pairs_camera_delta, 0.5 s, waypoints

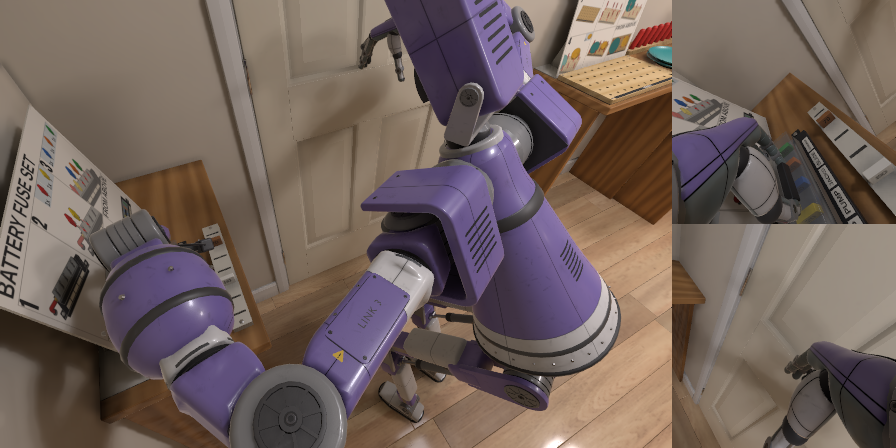R 115 -391 835, 0 66 75, -77 -48 42, 96, tips 15 -12 123, 21 106 124, 4 106 125, -13 107 122. L -313 88 611, -14 70 70, 45 67 -59, 29, tips 13 -16 124, 14 -75 125, 6 -45 63, -10 -43 56. Base. Camera 588, 0 -66 -75

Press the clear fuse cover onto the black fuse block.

R: position x=-1 y=+0 z=+0 | L: position x=+0 y=-7 z=-8 rotation rx=+0.2 ry=+0.4 rz=+0.1 grip=+13 thumb thumb_x=+1 thumb_y=+11 thumb_z=+0 index index_x=+1 index_y=-11 index_z=+0 middle middle_x=+0 middle_y=+1 middle_z=+4 ring ring_x=+0 ring_y=+2 ring_z=+4 | base forward=+0 left=+0 turn_left=+0.0
